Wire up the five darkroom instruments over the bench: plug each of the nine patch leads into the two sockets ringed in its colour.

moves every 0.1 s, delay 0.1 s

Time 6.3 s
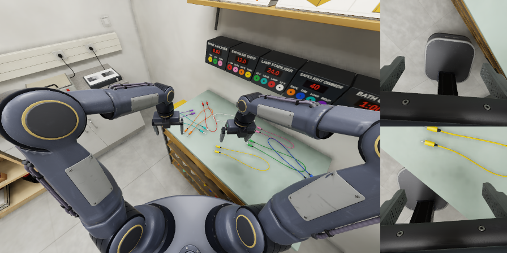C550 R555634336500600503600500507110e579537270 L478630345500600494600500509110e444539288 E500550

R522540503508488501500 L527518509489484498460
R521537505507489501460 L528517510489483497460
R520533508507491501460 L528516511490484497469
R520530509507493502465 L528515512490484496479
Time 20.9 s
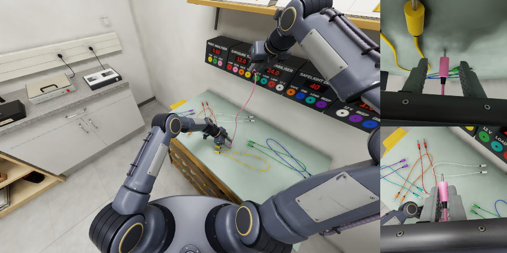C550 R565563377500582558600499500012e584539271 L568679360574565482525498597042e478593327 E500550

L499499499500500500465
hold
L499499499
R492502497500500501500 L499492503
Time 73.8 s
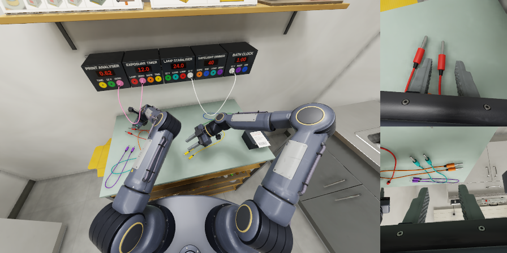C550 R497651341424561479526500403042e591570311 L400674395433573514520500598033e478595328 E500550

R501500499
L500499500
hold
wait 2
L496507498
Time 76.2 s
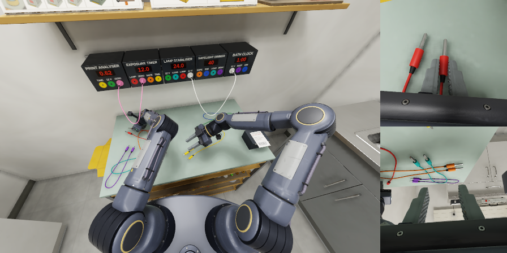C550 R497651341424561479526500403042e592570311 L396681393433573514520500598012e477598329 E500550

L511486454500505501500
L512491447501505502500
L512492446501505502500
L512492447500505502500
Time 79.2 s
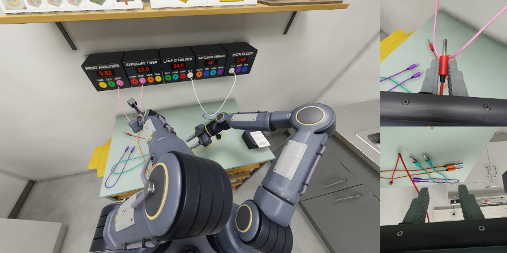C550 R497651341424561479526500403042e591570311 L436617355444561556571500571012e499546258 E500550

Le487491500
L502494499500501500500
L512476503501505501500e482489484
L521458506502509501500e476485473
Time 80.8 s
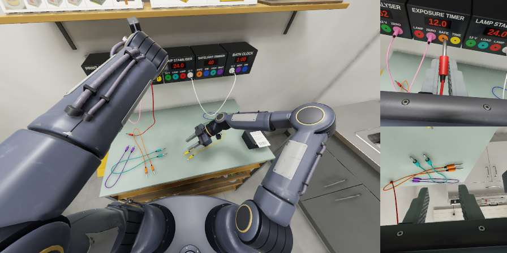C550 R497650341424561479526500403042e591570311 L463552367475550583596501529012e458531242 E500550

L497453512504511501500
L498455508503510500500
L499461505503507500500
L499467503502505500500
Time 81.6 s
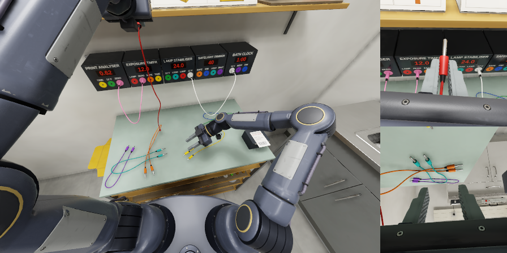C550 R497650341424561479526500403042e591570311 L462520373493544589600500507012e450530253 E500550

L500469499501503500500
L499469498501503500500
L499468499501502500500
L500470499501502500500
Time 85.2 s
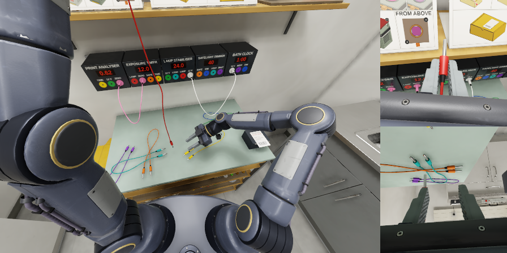C550 R497650341424561479526500403042e591570311 L462498373499543591600500501012e456532269 E500550

hold
hold
hold
hold
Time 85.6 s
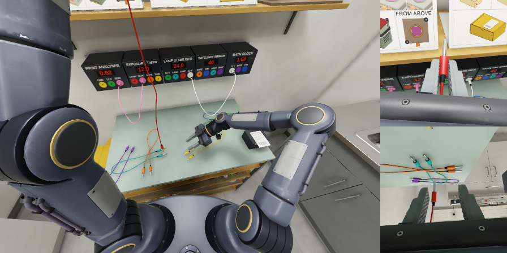C550 R497650341424561479526500403042e591570311 L462498373499543591600500501012e456532269 E500550

hold
hold
hold
hold
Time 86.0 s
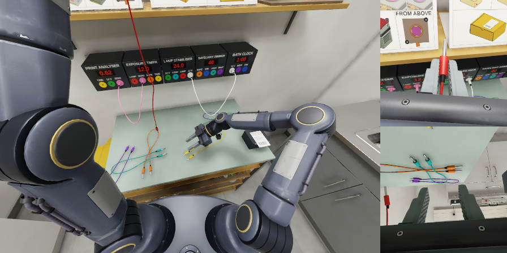C550 R497650341424561479526500403042e591570311 L462498373499543591600500501012e456532269 E500550

hold
hold
hold
hold
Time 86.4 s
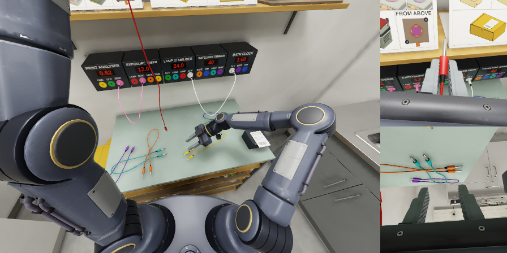C550 R497650341424561479526500403042e591570311 L462498373499543591600500501012e456532269 E500550

hold
hold
hold
hold
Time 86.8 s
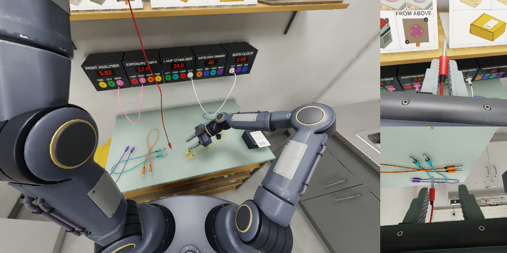C550 R497650341424561479526500403042e591570311 L462498373499543591600500501012e456532269 E500550

hold
hold
hold
hold
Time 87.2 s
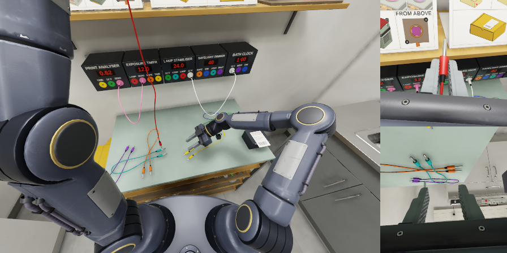C550 R497650341424561479526500403042e591570311 L462498373499543591600500501012e456532269 E500550

hold
hold
hold
hold
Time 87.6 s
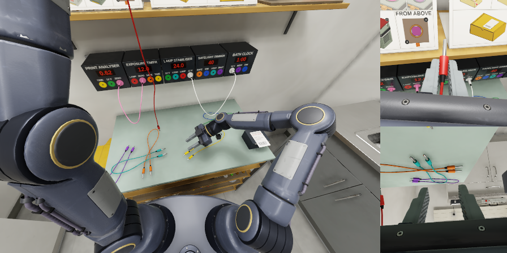C550 R497650341424561479526500403042e591570311 L462498373499543591600500501012e456532269 E500550

hold
R488504507500499500500 L500506499498500500500
R476508516500497500500 L500512499496500500500
R464512524500496500500 L499518501494500500500
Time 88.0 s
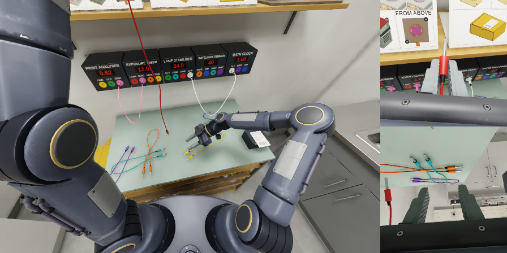C550 R494652343424561479527500404042e587573316 L462499373499544590600500501012e455532269 E500550

R460514529501496500500 L499521500493500500500
R458516531501497500500 L499524500493500500500
R463515531 L499525499493500500500
R478511528 L499524499495500500500
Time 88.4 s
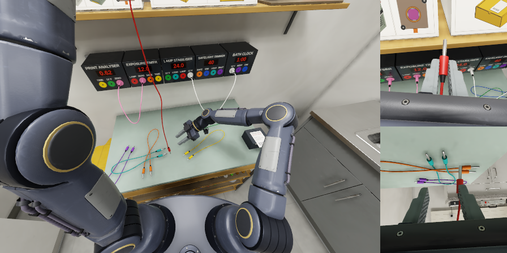C550 R478658355425561475532500405042e572583327 L462509374499552585600500501012e455532267 E500550

R493506524500503500500 L501521498496500500500
R504503518500505500500 L501518497
R508501514501505500500 L501515498499500500500
R507500508 L500509498
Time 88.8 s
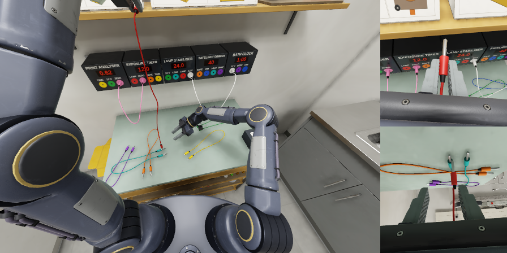C550 R475661364424561477528500404042e569587329 L462517374499557582600500501012e452531262 E500550

hold
hold
hold
hold
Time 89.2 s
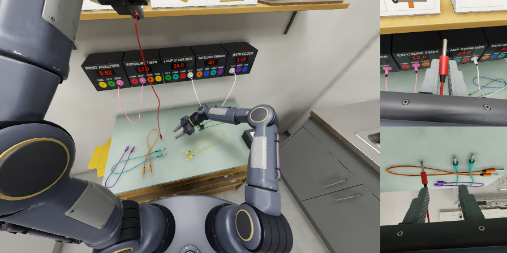C550 R477661366424562479527500404042e569587329 L462519374499557582600500501012e452531262 E500550

hold
hold
L501498498
hold
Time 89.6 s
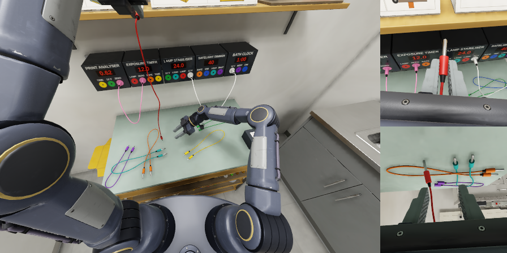C550 R477661366424562479527500404042e569587329 L462519374499557582600500501012e452531262 E500550

hold
hold
hold
hold
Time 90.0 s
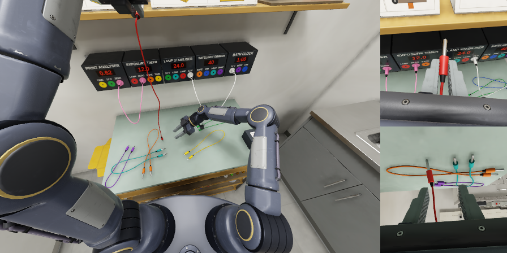C550 R477661366424562479527500404042e569587329 L462519374499557582600500501012e452531262 E500550

hold
hold
hold
hold
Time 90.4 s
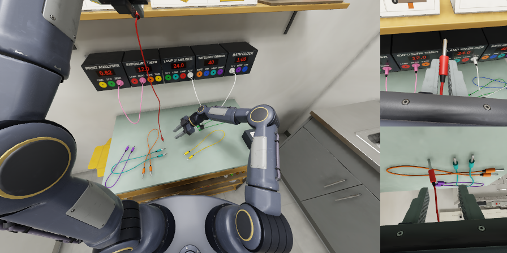C550 R477661366424562479527500404042e569587329 L462519374499557582600500501012e452531262 E500550

hold
hold
hold
hold
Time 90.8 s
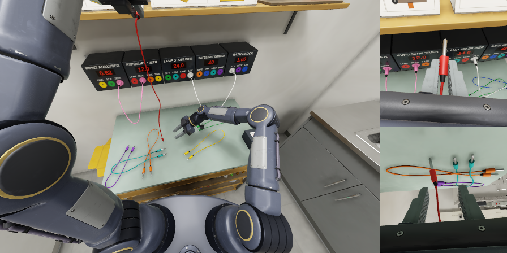C550 R477661366424562479527500404042e569587329 L462519374499557582600500501012e452531262 E500550

hold
hold
hold
hold
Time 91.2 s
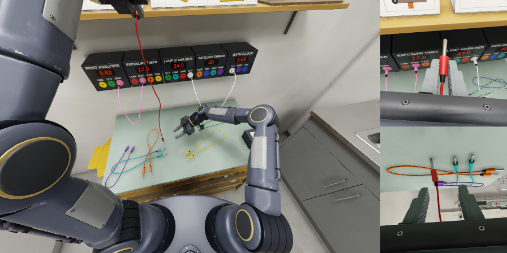C550 R477661366424562479527500404042e569587329 L462519374499557582600500501012e452531262 E500550

hold
hold
R491506500502500500500
R482512501504500500500
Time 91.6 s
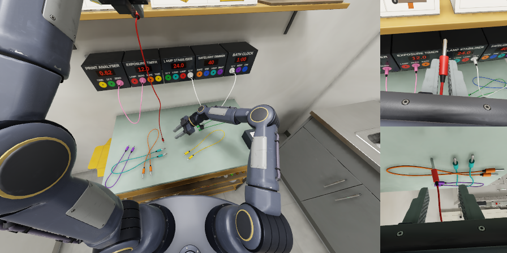C550 R475662366424562480527501404042e568587329 L462519374499557582600500501012e452531262 E500550

R473519500506500500500
R470521501508500500500e482517508
R470520500507500500500
R474516500506501500500
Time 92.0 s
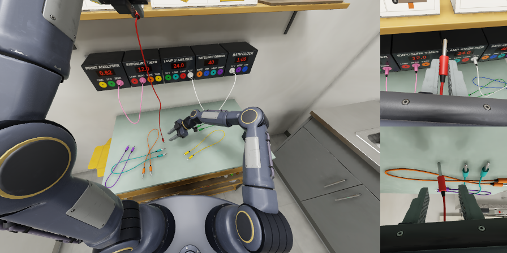C550 R464670367424563485527510404042e561593332 L462518374499557582600500501012e452531262 E500550

R479513498504501500500
R484509496
R487505496
R489504496
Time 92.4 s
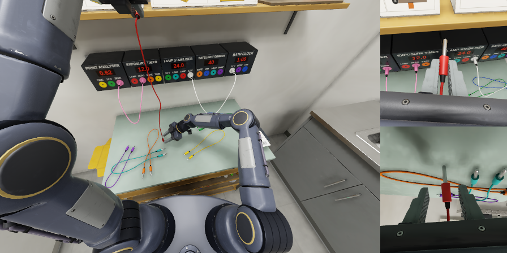C550 R456674366424564488527513405042e555596334 L462519374499557582600500501012e452531262 E500550

hold
R498500499
R500499499
R500499499501500500460
R501499499501500500460
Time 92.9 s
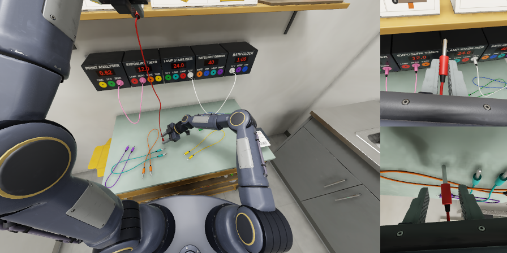C550 R454675365424564488527513405042e554597334 L462519374499557582600500501012e452531262 E500550

R501499499500500500460
hold
R500499499500500501463
hold
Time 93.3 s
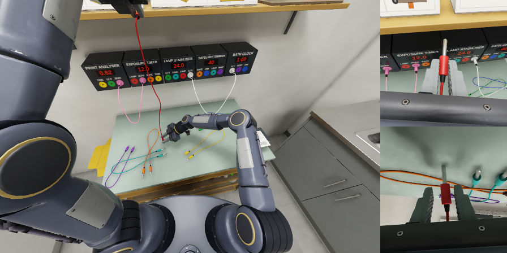C550 R455675365424564488527514405015e554597334 L462519374499557582600500501012e452531262 E500550

R500499499500500500500
hold
hold
L500500499
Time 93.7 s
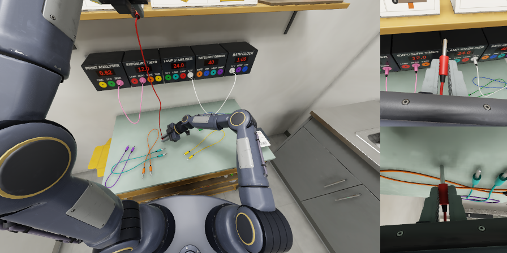C550 R454675365424564488527514405012e554597334 L462519374499557582600500501012e452531262 E500550

Le493500503
Le488500504
Le488500504
R503499493501498499500 L499502498
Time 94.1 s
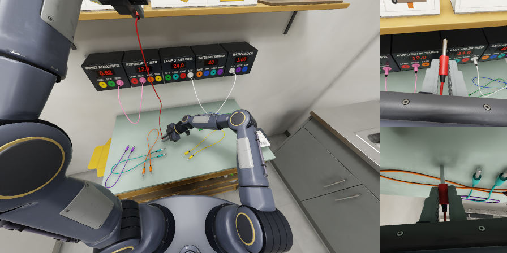C550 R454675365424564488527514405012e554597334 L462519374499557582600500501012e449531263 E500550

R508498480502496496500 L497508499499499500500e491500501
R513494468504493492500 L495514498498499500500
R516488462506489489500 L492520497497498500500
R516481467507487488500 L490523494496498500500
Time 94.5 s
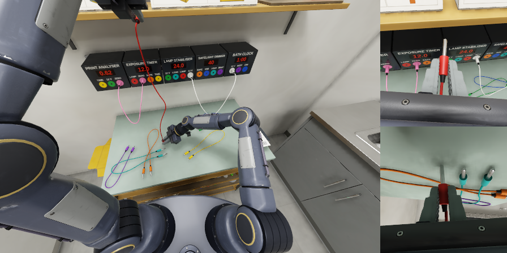C550 R458674357430570486534516407012e555586330 L460523374499558581600500502012e444531261 E500550

R514473477508487488500 L489525492496498500500
R512466487509488488500 L488525489496498500500
R510462493510487489500 L488526486497498500500
R509460497510487490500e492469479 L489525484497498500500
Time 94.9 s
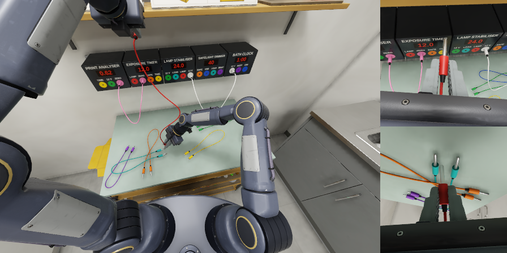C550 R464662349445582484553519417012e550568322 L455534371496563578600500505012e437532256 E500550

R509458501510488490500e494472479 L489525484496498500500
R509456503511488490500e494473479 L489526483496498499500
R509456505512488491500e495476479 L488527483496498499500
R509456506513488492500 L488527484496498500500
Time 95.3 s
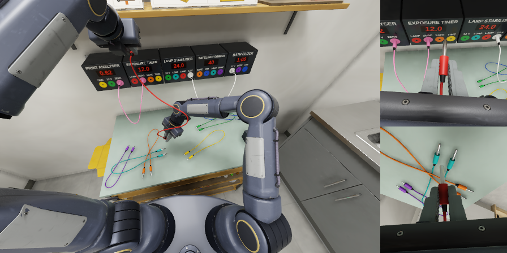C550 R467645349460591489569522432012e548557313 L450545365495566575600500508012e426534251 E500550

R510456508513488492500 L489528487496498500500
R511458511513488493500 L489528489496498500500
R512459513514488494500 L489529492496498500500
R513459516515488495500 L489531495496498500500
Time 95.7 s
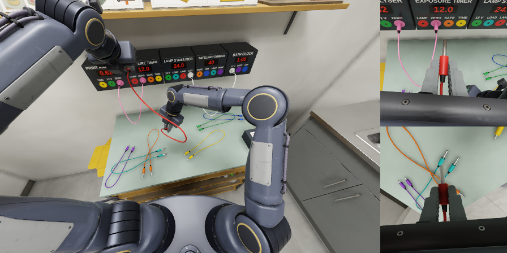C550 R472627354471596501582526450012e549550305 L445557360493570571599500510012e419537249 E500550

R514461518514488496500 L490532498496498499500
R516464522514488497500 L491532502496497499500
R517466526515489498500 L491534507496497499500
R520466531516489498500 L492536512496498500500
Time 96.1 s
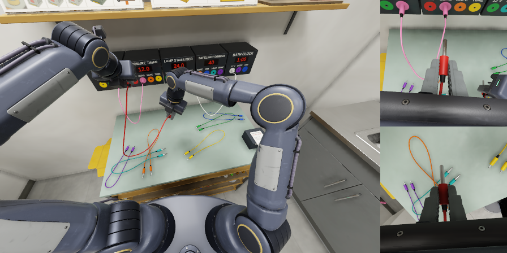C550 R477611362474595516591530471012e552546301 L441571361491574566599500514012e420536249 E500550

R521469534515489499500 L492536516496498500500
R522471537515489500500 L491535519496497500500
R522475537515489501500 L491531520496497499500
R521478537516489502500 L490525522496498499500e538494529
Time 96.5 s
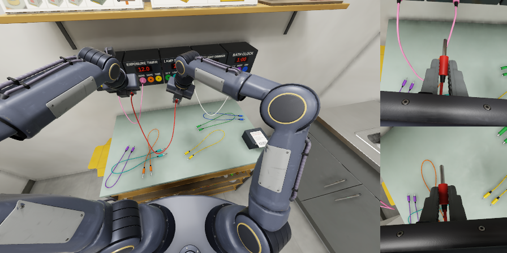C550 R486599377471590532594533492012e556546301 L437586368489578561598500518012e432532256 E500550

R521483538516489504500 L489518526496498499500e535498535
R520490536514490504500 L491509527496498499500
R517495532512491504500 L491503525497498499500
R512498522509494503500 L493500517498498500500
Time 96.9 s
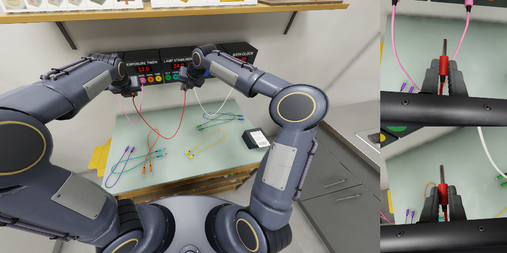C550 R494593393461581545592537514012e563549303 L432593379488582555598500521012e443533270 E500550

R506498510 L497499508
L500498500500500500500
hold
hold
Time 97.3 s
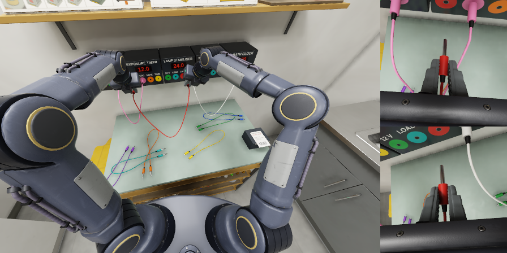C550 R496593397458577548590538520012e565550304 L431593383488583554598500522012e444533273 E500550

hold
hold
L501500499
hold
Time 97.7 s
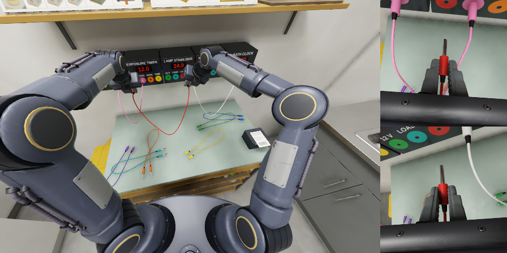C550 R496593397458577548591538520012e565550304 L431593383488583554598500522012e445533273 E500550

hold
hold
hold
hold
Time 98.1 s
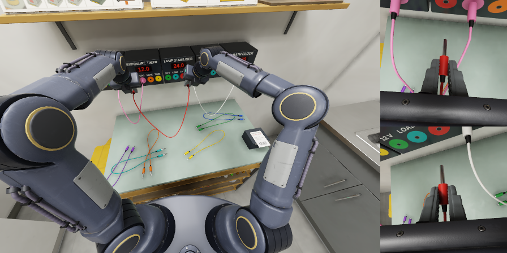C550 R496593397458577548591538520012e565550304 L431593383488583554598500522012e445533273 E500550

hold
hold
R498501508502500500500e499507509 L498499508504500501500
R495503518504500501500 L495499518509500502500
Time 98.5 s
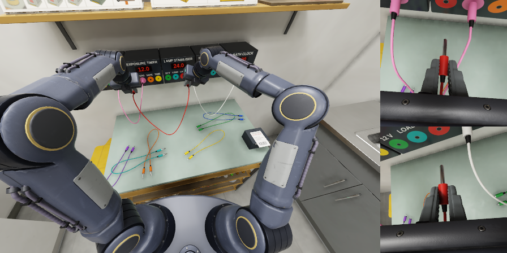C550 R496593398458577548591538520012e565551305 L431593383488583555598500522012e445534273 E500550

R493505526505501501500 L492500525511500502500
R493504527505502501500 L492500526511500502500
R494502521 L493499520507500502500
R496500514 L497499514
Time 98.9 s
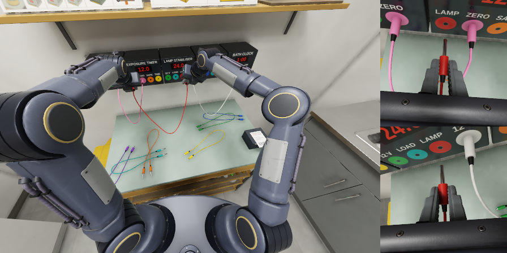C550 R493595408458573553590538521012e560556311 L428593393485574566598500522012e446535278 E500550

R498499509 L499498509
R499499507 L499498507
R499499507 L499499507
R498499509 L498499509
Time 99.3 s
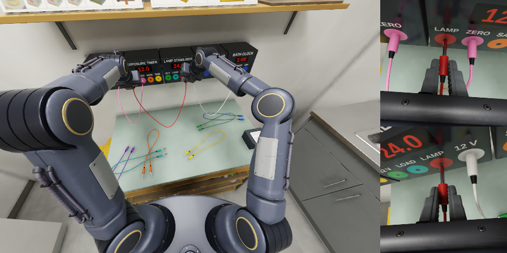C550 R492595413458573554590538521012e557559314 L427593398485573566598500522012e447536282 E500550

R497499510 L498500510
R497499511 L498500511
R497499511 L498499512
R497499512 L497500513
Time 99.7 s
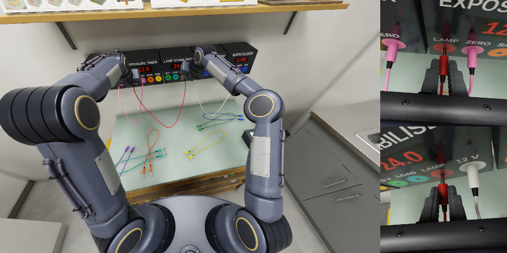C550 R491595417458573553590537520012e553563319 L426593402485574566598500522012e447538287 E500550

R497499514 L497500515
R496499516 L496500517
R497499513 L497500514
R498499509 L498500510
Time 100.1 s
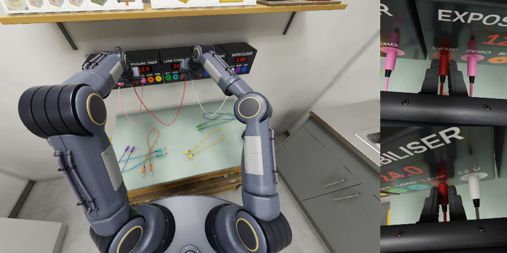C550 R490595421458574552591537520012e548568323 L425593406485575565598500522012e446540292 E500550

hold
hold
hold
R499499503 L499499504
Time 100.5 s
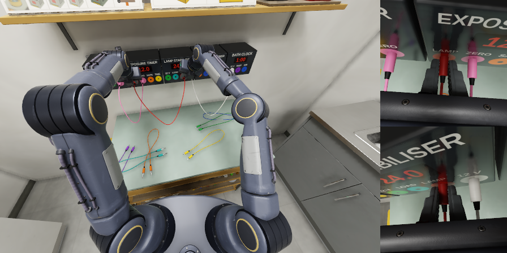C550 R490595422458574552591537520012e548568323 L425593406485575565598500522012e446541293 E500550

R500499498 L500499499
R501499497 L501499498
R501499497 L501499498
hold
